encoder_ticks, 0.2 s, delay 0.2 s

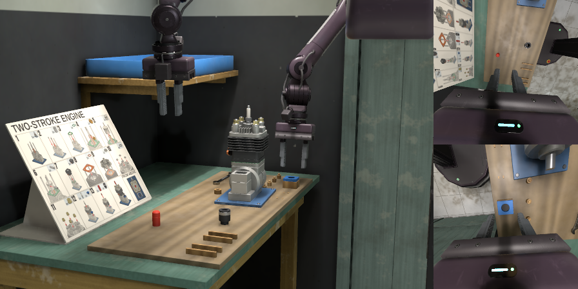R joints 72 69 -125 90 -35 1 21, 353 -396 81, 0 14 -99, 100 -2 0, 53. L joints 102 28 -120 90 -60 13 -114, 522 118 293, 1 -11 -99, -100 -5 0, 26. Torso joints 917. Base. Camera -92 1473 475, 34 -92 -17, -94 -35 0
2872,2832,620,3073,1652,2061,2287,53,3213,2369,684,3075,1365,2199,749,26,917,0,0,2048

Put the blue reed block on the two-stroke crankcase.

2864,2824,621,3064,1658,2064,2290,53,3213,2368,684,3075,1365,2199,750,26,917,0,0,2048
